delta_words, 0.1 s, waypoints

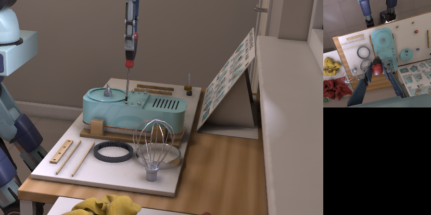R -63 338 1392, 0 100 1, 13 -1 99, 31. Base. Camera 1366, 2 35 93, 100 -6 0

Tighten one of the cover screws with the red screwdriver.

R left 1 down 4 cw 9 close 9 B500500500
